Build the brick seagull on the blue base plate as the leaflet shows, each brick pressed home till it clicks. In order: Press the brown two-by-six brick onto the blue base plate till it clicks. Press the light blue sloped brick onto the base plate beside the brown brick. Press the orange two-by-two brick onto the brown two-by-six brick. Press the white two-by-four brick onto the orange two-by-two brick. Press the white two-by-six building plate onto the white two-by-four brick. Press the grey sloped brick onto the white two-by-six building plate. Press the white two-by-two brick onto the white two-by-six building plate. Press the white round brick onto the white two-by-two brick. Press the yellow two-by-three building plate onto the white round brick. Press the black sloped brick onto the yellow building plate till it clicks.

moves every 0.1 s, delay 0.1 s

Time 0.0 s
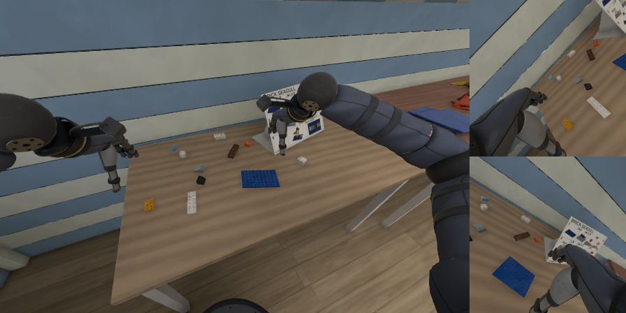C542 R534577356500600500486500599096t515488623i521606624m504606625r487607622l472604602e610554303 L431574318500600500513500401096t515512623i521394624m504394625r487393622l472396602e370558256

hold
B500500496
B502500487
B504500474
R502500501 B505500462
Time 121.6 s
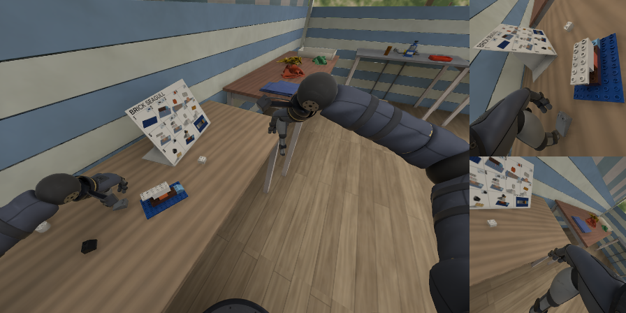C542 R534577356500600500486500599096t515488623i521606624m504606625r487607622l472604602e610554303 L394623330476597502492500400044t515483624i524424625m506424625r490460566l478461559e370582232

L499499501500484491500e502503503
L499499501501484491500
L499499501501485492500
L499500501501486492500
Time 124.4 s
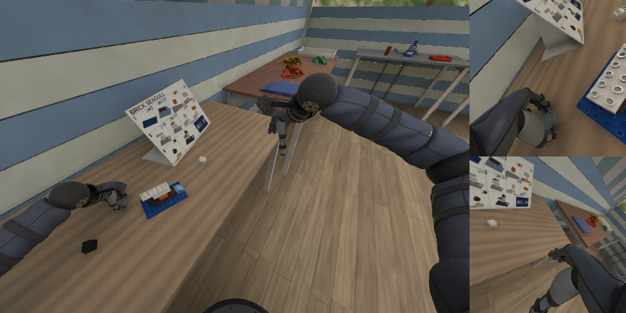C542 R534577356500600500486500599096t515488623i521606624m504606625r487607622l472604602e610554303 L393632331500600500535500406027t515475624i524433625m507433625r490460563l479461557e373589232

L505480509500493500500l500500498
L511475516500493500500r500500497l500500498
L519471521500493500500
L528470518500493500500r500499497l500499498
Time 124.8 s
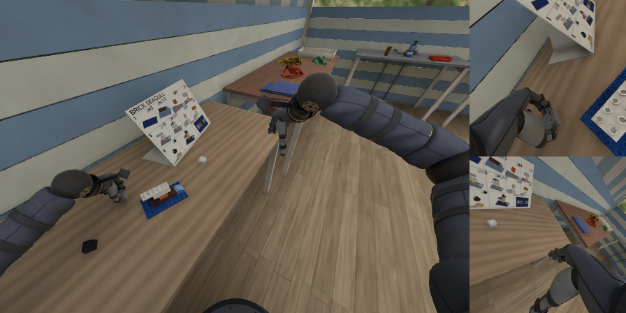C542 R534577356500600500486500599096t515488623i521606624m504606625r487607622l472604602e610554303 L398621337501600500546500411027t515475624i523433625m506433625r490460559l479461554e377592243

L536471510500493501500
L540473501500493501500
L542478494500494500500r500499498l500499498
L541486490500494500500e518505525
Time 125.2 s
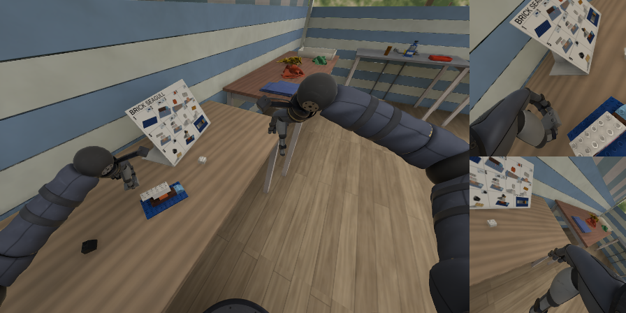C542 R534577356500600500486500599096t515488623i521606624m504606625r487607622l472604602e610554303 L412610339500600500554500416027t515475624i523433625m506433625r490459558l478459552e385595258

L537495489500493500500e518506521
L526506492500493500500r499498499
L514514496499494500500
L506513499499496499500
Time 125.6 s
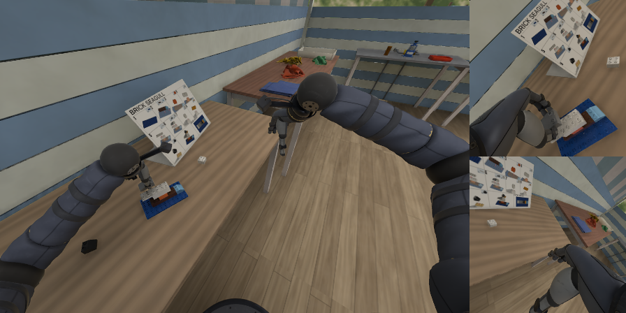C542 R534577356500600500486500599096t515488623i521606624m504606625r487607622l472604602e609554303 L426610336499600500562501422027t515475624i523433625m506433625r490457556l478459551e391599264

L501509500
hold
L500501500
hold
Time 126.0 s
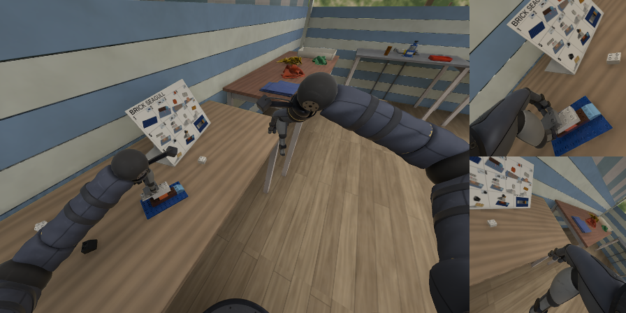C542 R534577356500600500486500599096t515488623i521606624m504606625r487607622l472604602e610554303 L427613336500600500564500423027t515475624i523433625m506433625r490457556l478459551e392600264

hold
L501501499
hold
L501502499
L501503500
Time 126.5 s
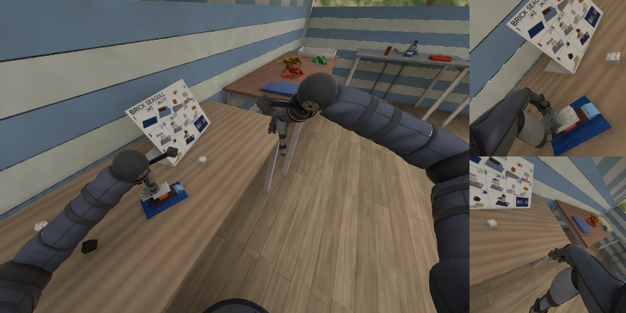C542 R534577356500600500486500599096t515488623i521606624m504606625r487607622l472604602e610554303 L427614335500600500564500423027t515475624i523433625m506433625r490457556l478459551e392600264

L500504500
L499504500
hold
hold
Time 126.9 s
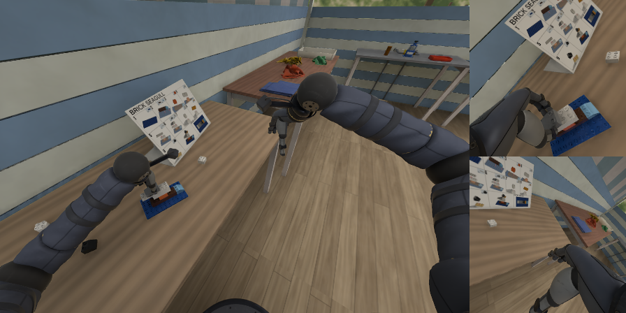C542 R534577356500600500486500599096t515488623i521606624m504606625r487607622l472604602e610554303 L427615336500600500564500423027t515475624i523434625m506433625r490457556l478459551e392600263

L500504500t502479494i499510497m500510496r500500501l500500501
L500507500t503470490i498515496m500514494
L500509500t503469489
L501511500l501500500
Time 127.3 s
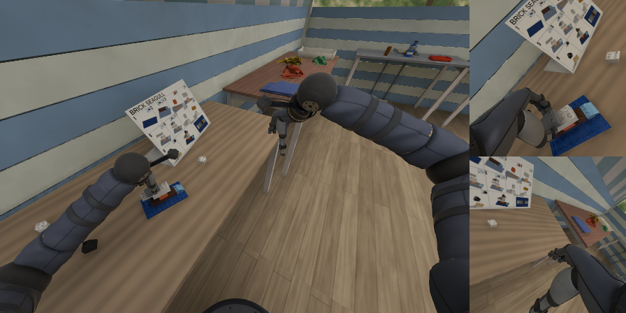C542 R534577356500600500486500599096t515488623i521606624m504606625r487607622l472604602e609554304 L427615336500600501564501423026t515475624i523434625m507434624r490457557l478459552e392601263

L501514500499501500500m499514495r500500499
L501516501i499515495
hold
hold
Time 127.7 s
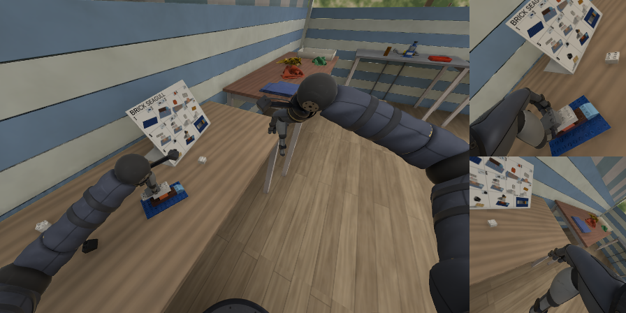C542 R534577356500600500486500599096t515488623i521606624m504606625r487607622l472604602e609554304 L427616337500600502564501423025t515475624i524435625m506434624r490457556l478459551e392601264

hold
L500511500
L500507499
L500504500
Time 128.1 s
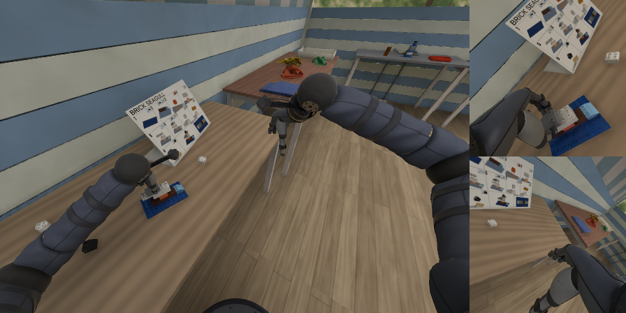C542 R534577356500600500486500599096t515488623i521606624m504606625r487607622l472604602e609554304 L427615336500600501564501423026t515475624i524435625m506434624r490457556l478459551e392601263

L500500499
L500499499
L499497500
hold
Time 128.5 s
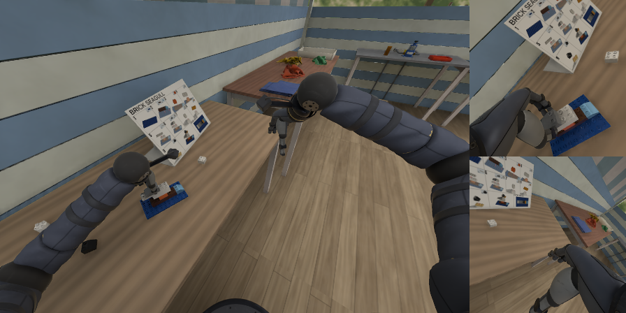C542 R534577356500600500486500599096t515488623i521606624m504606625r487607622l472604602e610554303 L427614336500600500563500423026t515475624i524435625m506434625r490457556l478459551e392600263

hold
L499500500
L499501500
L500502500
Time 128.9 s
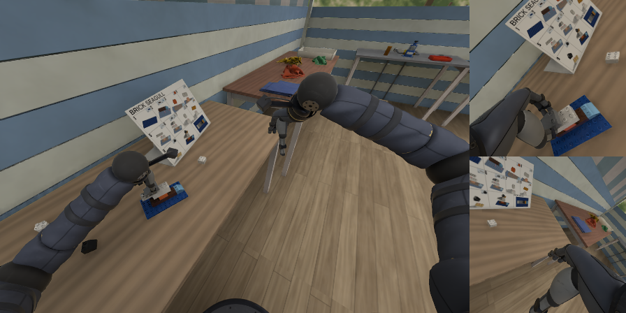C542 R534577356500600500486500599096t515488623i521606624m504606625r487607622l472604602e610554303 L427614336500600500563500423026t515475624i524435625m506434625r490457556l478459551e392600263

L500503500
hold
hold
hold
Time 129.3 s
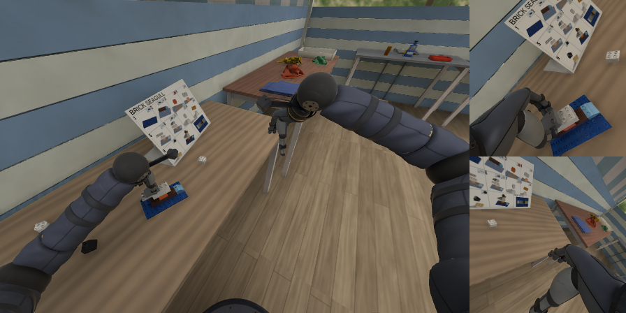C542 R534577356500600500486500599096t515488623i521606624m504606625r487607622l472604602e610554303 L427615336500600500563500423026t515475624i524435625m506434625r490457556l478459551e392601263

L500503500
L501506500
L501508500
L501510500
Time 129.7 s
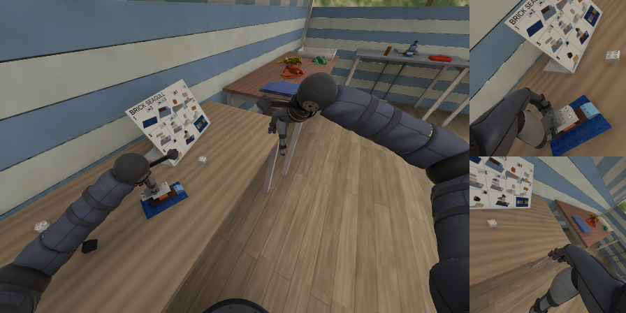C542 R534577356500600500486500599096t515488623i521606624m504606625r487607622l472604602e609554304 L427616336500600501563500423026t515475624i524435625m506434625r490457556l478459551e392601263

L501511500
L501512500
L501512500499501500500
hold
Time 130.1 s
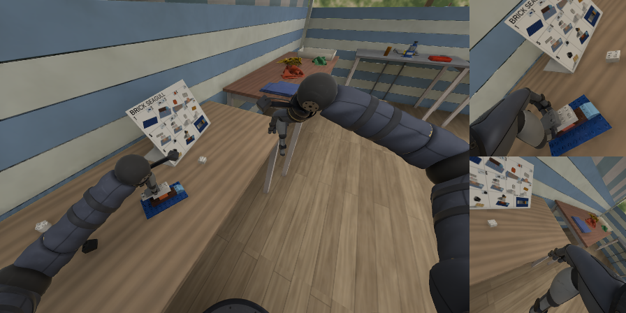C542 R534577356500600500486500599096t515488623i521606624m504606625r487607622l472604602e609554304 L427617336500600501563501423026t514475624i524435625m506434625r490457556l478459551e392602263

hold
L501513500
L501515500
L501516500
L501515500
L501511500
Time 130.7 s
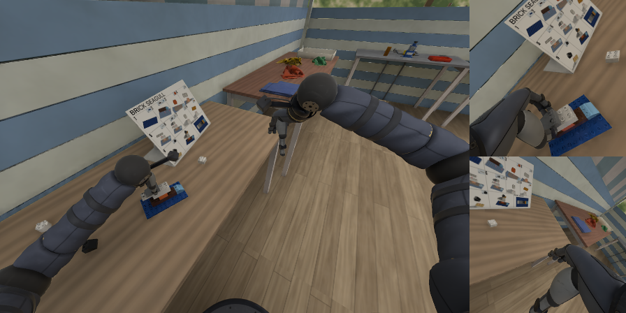C542 R534577356500600500486500599096t515488623i521606624m504606625r487607622l472604602e609554304 L427617337500600502563501423025t514475624i524435625m506434624r490457556l478459551e392602263

L500506500
L500503500
L500501500t502477493i498511497m499511496
L500500500t501492498i499504499m500504499
